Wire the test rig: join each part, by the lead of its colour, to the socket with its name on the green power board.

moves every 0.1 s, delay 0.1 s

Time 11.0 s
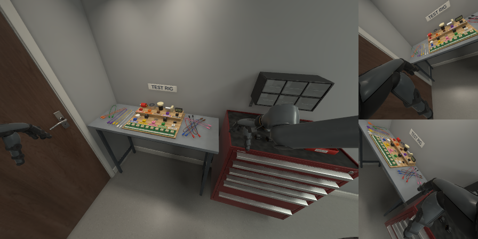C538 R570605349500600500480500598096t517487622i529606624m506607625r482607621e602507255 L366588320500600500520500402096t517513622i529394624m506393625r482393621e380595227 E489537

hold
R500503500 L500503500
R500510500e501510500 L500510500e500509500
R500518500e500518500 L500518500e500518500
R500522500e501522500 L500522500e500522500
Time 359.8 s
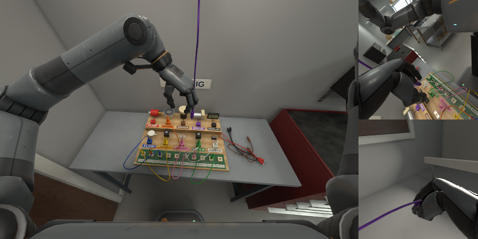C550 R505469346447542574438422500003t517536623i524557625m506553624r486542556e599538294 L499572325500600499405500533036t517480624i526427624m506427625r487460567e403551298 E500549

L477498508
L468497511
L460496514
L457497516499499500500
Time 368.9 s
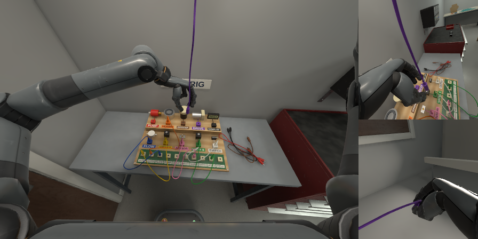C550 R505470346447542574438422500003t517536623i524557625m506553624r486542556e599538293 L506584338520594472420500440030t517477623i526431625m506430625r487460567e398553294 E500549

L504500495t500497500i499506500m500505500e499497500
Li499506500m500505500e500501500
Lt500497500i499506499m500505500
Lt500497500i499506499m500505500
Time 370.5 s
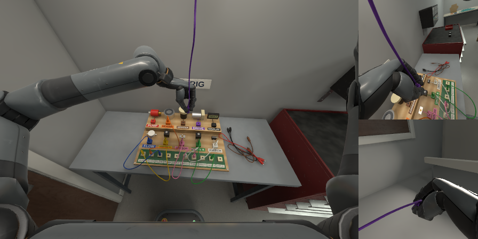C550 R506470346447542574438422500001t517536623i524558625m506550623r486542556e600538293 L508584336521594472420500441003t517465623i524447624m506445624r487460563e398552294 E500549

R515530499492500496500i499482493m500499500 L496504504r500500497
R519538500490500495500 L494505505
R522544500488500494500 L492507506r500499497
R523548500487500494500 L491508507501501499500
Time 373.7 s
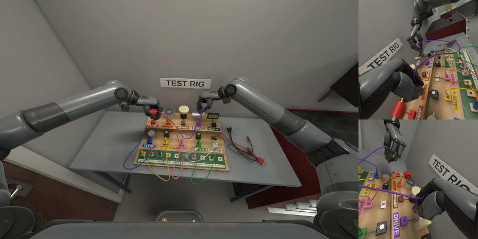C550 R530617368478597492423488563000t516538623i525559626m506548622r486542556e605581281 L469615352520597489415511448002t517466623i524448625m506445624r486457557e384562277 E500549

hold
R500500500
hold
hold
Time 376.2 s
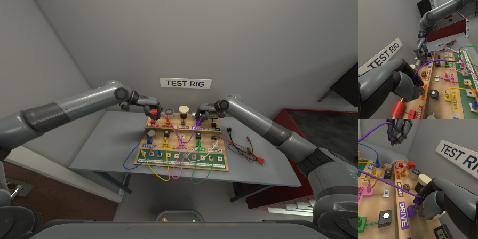C550 R530637367478597494424487563000t517539623i525559626m506548622r486542556e603589279 L469615353520597489415511448002t517466623i524448625m506445624r486457557e384563277 E500549

R501511498500500499500
R501512499
R501513498i498475489
R501511499
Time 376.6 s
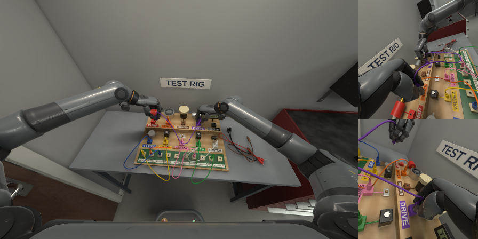C550 R530639367479598496424486563000t517539622i525559626m506548623r486542556e603590278 L469615353520597489415511448002t517466623i524448625m506445624r486457557e384563278 E500549

R501513499i498474488
R501514499
R501516499t504525488i498480492m500492494
R501517499
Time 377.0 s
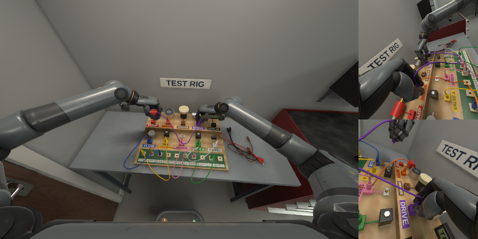C550 R530639368478598497424485563000t517540622i525559626m506548623r486542556e603590278 L469614353520597489415511448002t517466623i524448625m506445624r486457557e384563278 E500549

R500502503500500500500
hold
Rm500496498
R500502502
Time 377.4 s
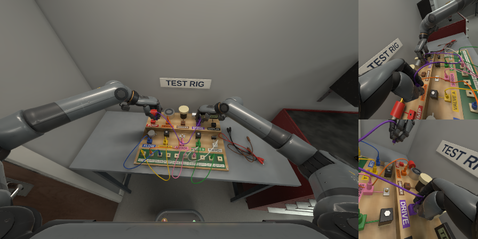C550 R530639367478598497424485563000t517541622i525560626m506545620r486542556e603590278 L469615353520597489415511448002t517466623i524448625m506445624r486457557e384563278 E500549

hold
hold
R500500502
R500499502
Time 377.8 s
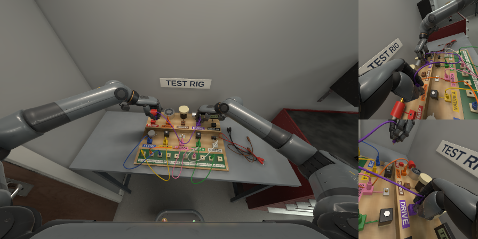C550 R530639367478598497424485563000t517541622i525560626m506545620r486542556e603590277 L469614353520597489415511448002t517466623i524448625m506445624r486457557e384563278 E500549

hold
R500498502
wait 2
Rt501512496i499489497m500498499 L504500501500502502500
Rt500501500i500499500m500499500 L508499502500505505500
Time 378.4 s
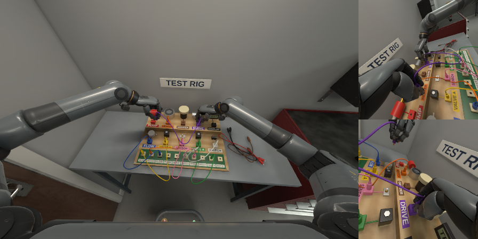C550 R530639367478598496424486563000t517541622i525561626m506545620r486542556e603590277 L469615352520597489415511448002t517466623i524448625m506445624r486457557e384562277 E500549

Rt500499500i500501500m500501500 L515497503501508509500
Rt500499500i500501500m500502500 L521496503502511512500
R500495502t500499499i500502499m500503500 L528495503502513513500
R501490503t499498499i500502499m500504500 L534495502503513512500
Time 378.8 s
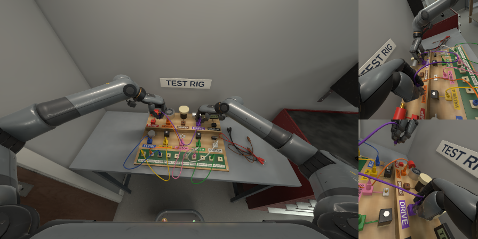C550 R530639367479598497424485563000t517538622i525563627m506545620r486542556e603590277 L475614353507599489409501458002t517466623i524448625m506445624r486457557e390562285 E500549

R503482504t499491500i501506498m500515502r500499504 L540496500505512509500
R505475504t499486501i501507499m500518503r500498506 L545497496506511505500
R506468505t500490501i500504499m500516503r500498508 L546498489506507499500e521502515
R507465506t500495501i500501500m500509502 L543499483505502493500e510505506
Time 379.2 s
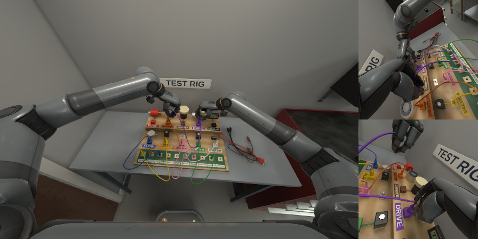C550 R532631369478598497424485563016t516530622i525568625m506559622r487541560e604587278 L492612353491599495404490475002t517466623i524448625m506445624r486457557e402563296 E500549

R509465503499500499500r500500504 L532500479502496488500
R512467497498500498500m500502501 L519504474498492486500t500479492
R516474487496500498500 L504508470494490487500
R521483476495500497500r500500501 L492513466491490489500
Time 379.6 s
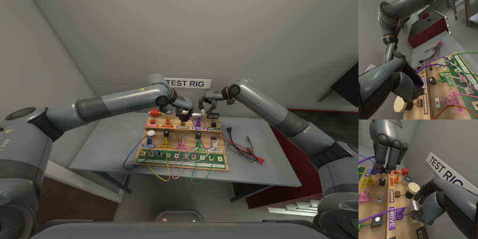C550 R536616370480598496424487563026t516525623i526569625m506568624r487540566e607581279 L506612345506600498404505471002t517466623i524448625m506445624r486457557e403566296 E500549

R523490469494499496500 L485518463490490492500
R522494467494499496500 L480521460491490495500
R516498473495499497500 L479523461493490498500
R510499482496499498500e509488490 L481524465494492499500t503478492i499512495m500513494
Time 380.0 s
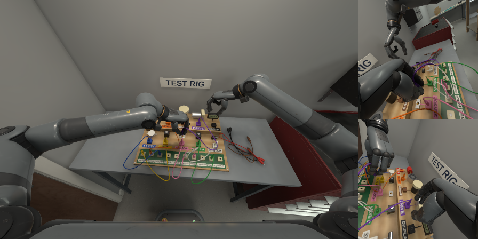C550 R545611357485598488423496564026t516525623i526569625m506568624r487540567e615575271 L501620329519597487411511455002t516465623i524449624m506445625r486457557e391572283 E500549

R504500492e504493496 L487530476496495500500
R501500499 L493536488
L498539496
L501537500500500500500
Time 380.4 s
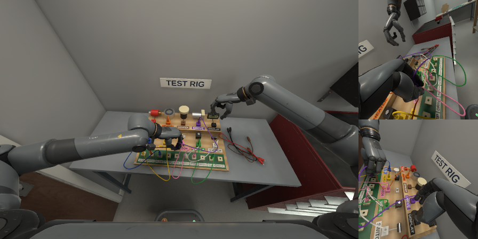C550 R548611353487598485422499563026t516525623i526569625m506568624r487540567e618572268 L496633318521596483415509447002t517465623i524449624m506445625r486457557e386577274 E500549

L501528501
L500519500
L499513499
L500509500
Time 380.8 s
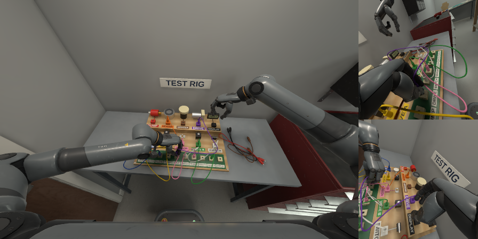C550 R548611353487598485422499563026t516525623i526569625m506568624r487540567e617572268 L496645318521596483415509447002t517465623i524449624m506445625r486457557e388583272 E500549

L500506501
L500505500
hold
hold
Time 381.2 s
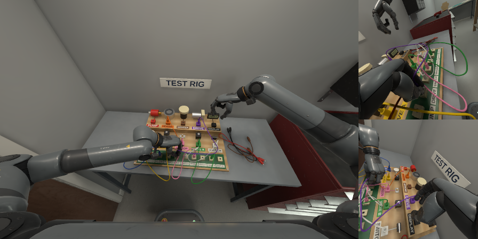C550 R548611353487598485422499563026t516525623i526569625m506568624r487540567e617572268 L496648318521596484415509447000t517465623i524451624m506445625r486457557e388585272 E500549

hold
L500503499500500500500
L499505498502500500500
L499506497504500500500
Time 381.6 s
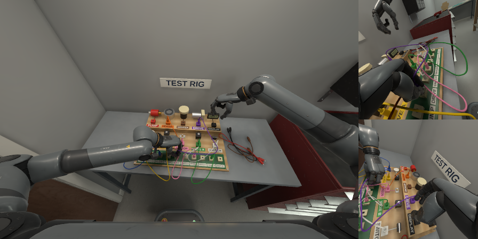C550 R548611353487598485422499563026t516525623i526569625m506568624r487540567e617572268 L496648318521597484415510447000t517465623i524451624m506445625r486457557e388585272 E500549

L499507496504500500500
L499509497502500500500
L498510498
L498510498500500500500
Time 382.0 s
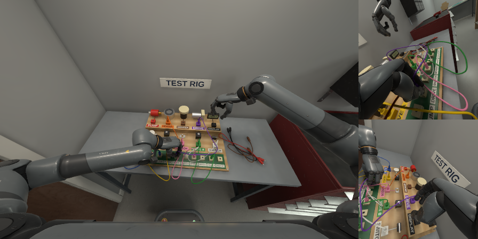C550 R548611353487598485422499563026t516525623i526569625m506568624r487540567e617572269 L496648318521597490415513448000t517465623i524451624m506445625r486457557e388587269 E500549

L499509498
R500500500 L498511499
L498512499
L498514499
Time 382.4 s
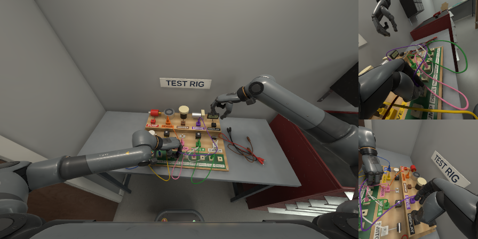C550 R548611353487598485422499563026t516525623i526569625m506568624r487540567e617572269 L495650318522597491415514449000t517465623i524451624m506445625r486457557e388587269 E500549

L498515499
L500501502500500500500
hold
hold
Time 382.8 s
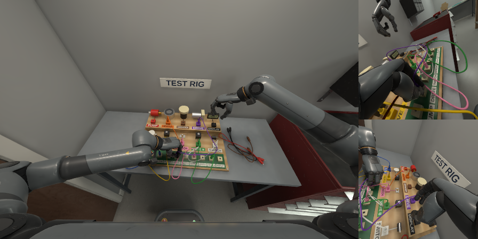C550 R548611353487598485422499563026t516525623i526569625m506568624r487540567e617572269 L495649318522597492415514449000t517465623i524451624m506445625r486457557e388587269 E500549

hold
L500502501
hold
L500501501
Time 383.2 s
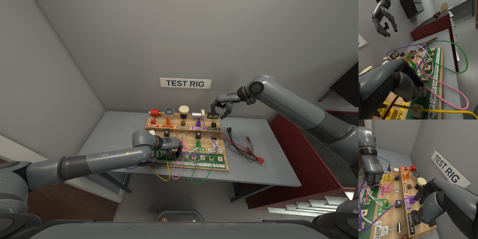C550 R548611353487598485422499563026t516525623i526569625m506568624r487540567e617572269 L496649318522597492415515449000t517465623i524451624m506445625r486457557e388587268 E500549

L500499501
L500498501
Lt502480493i499509496m500512494
Lt502479492i499510496m500513494
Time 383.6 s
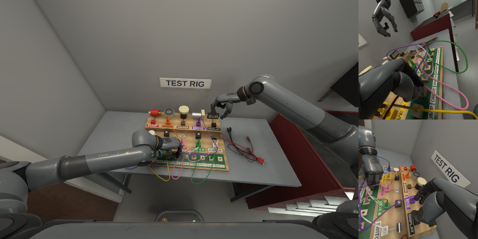C550 R548611353487598485422499563026t516525623i526569625m506568624r487540567e617572268 L495649318522597491415514449000t517465623i524451624m506445625r486457557e387587268 E500549

Lt503477491m500514493
hold
Lt502480493i499509496m500512494
Lt502478492i499510496m500513493
Lt503477491i499511495m500514493
Rt500501500i500498500m500498500
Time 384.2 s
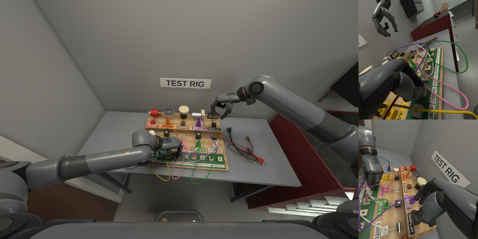C550 R548611353487598485422499563026t516525623i526569625m506568624r487540567e617572268 L495649318522597491415514449001t517465623i524451624m506445625r486457557e387587268 E500549

R504500500500499499500t501502500m500499500 Lt502482493i500506497m500509494r500501501
R508500499500497498500t501511498i500494499m500495499r500500498 Lt501496498i501493500m500498498r500501505
R516499498501493497500t501500500i500499500m500499500r500499500 Lt500507500i501484501m500488499r500502509
R523500497502490495500t501509498i500495499m500495499r500500499 Lt500510500i502483501m500487499
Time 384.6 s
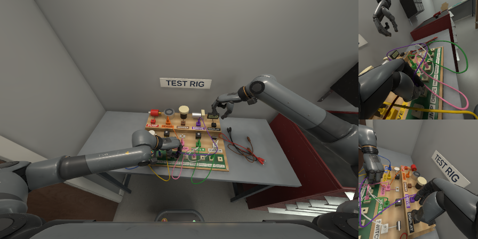C550 R549611353488598485422500562024t517527623i525567625m506567624r487540567e618572268 L495649318522597491415514449001t517465623i524451624m506445625r486458557e387587268 E500549

R531501495502487493500t499496501i500501500m500501500r500500501 L500495501t500511501i502483500m500488500r500501505
R535501494501485493500 L499491501t500506501i501492500m500495500
R537503492501483494500 L497482504t500502501i500498500
R536507491502482494500m500501501 L495473506t500499500m500501500
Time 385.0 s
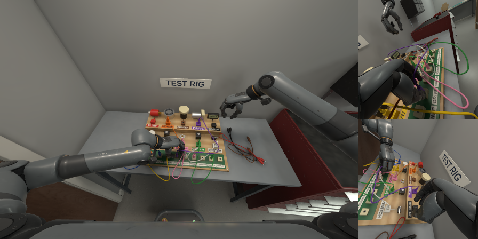C550 R563611351500599486411507546018t517530623i525565624m506565624r487540566e619569266 L495647318522597491415515449029t517476623i526431624m506430624r487460566e387586268 E500549

R535512489502482495500 L494466508
R533516486501482496500 L494462508
R530519484500482498500 L495459508
R529522483500482499500 L497458507499500501500
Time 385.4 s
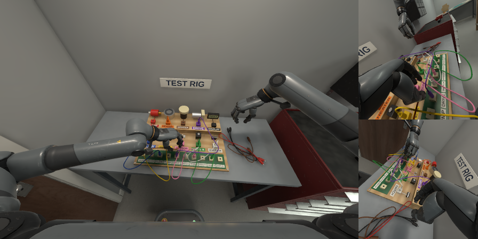C550 R579616346510599490403512521021t517528623i525566624m506566625r487540567e621568263 L493633321522597492415515449027t517475624i525432625m506431624r487460566e384577271 E500549

R527524481500482500500 L500464515497500501500
R526525479500482501500 L504472526495500501500
R525526477500481503500e504499488 L508478539494501501500
R524526475500482504500 L510482547493501501500
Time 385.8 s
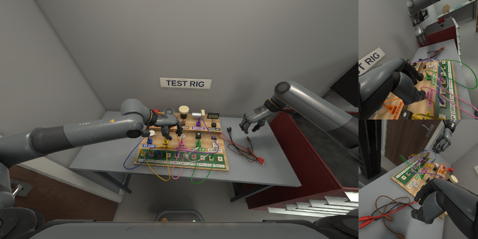C550 R591626338513599494401512494021t517528623i525566624m506566625r487540567e622569260 L493617328521597488415512448027t517475624i525432625m506431624r487460566e385568277 E500549

R524524473501483505500 L508478547493499501500
R523522470501483505500 L503470542493498500500
R521518469501484505500 L497460533495497500500
R518514473502487505500 L491454523496496501500e508479511
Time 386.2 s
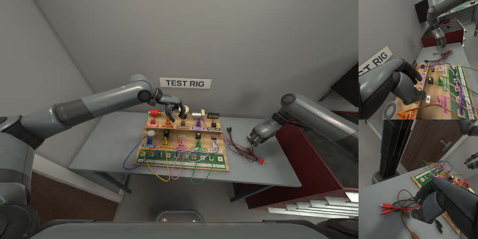C550 R601637326506600498406505467021t516528623i525566624m506566625r487540567e624569253 L496606347521595477415505447027t517475624i525432625m506431624r487460566e395565290 E500549

R513510479501491504500 L487452513497496501500e501476505
R508507486501494503500 L486454506497496501500e498478501
R504503493 L488463502
R501500498500499500500 L492475500498499501500
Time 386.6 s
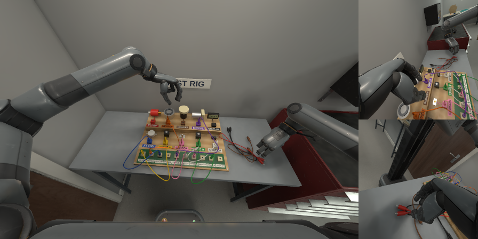C550 R607642317501600500411501454021t516528623i525566624m506566625r487540567e625568248 L492588354521594473418502443027t517475624i525432625m506431624r487460566e397556293 E500549

L495488499499499501500
hold
R500500500
hold
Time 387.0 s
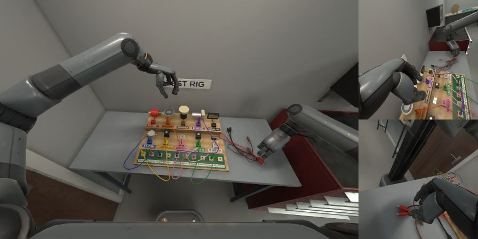C550 R607643316500600501412500453021t516528623i525566624m506566625r487540567e625568248 L489579354521594472419500441027t517475624i525432625m506431624r487460566e396553293 E500549

L500500500
R500504497500497500500
R500509493500494500500
R500516488500491500500
R500521485500488500500
R500521486500489500500
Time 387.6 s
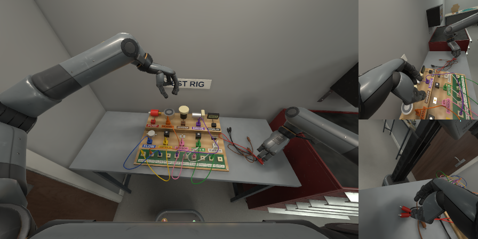C550 R607646313500600501416500446021t516528623i525566624m506566625r487540567e625569247 L489579354521594472419500441027t517475624i525432625m506431624r487460566e396553293 E500549

R500518491500493500500
R500514496500496500500
R500509499
R498505502
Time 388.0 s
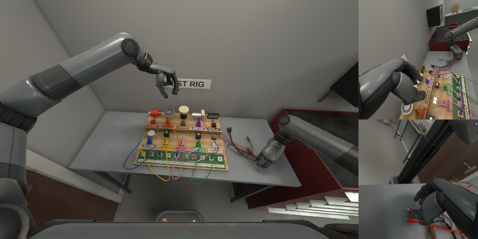C550 R607655309500600500423500436021t516528623i525566624m506566625r487540567e624573247 L489579354520594472419500441027t517475624i525432625m506431624r487460566e396553293 E500549

R497503503 L500500500
R496502504
R496502504
R499502502
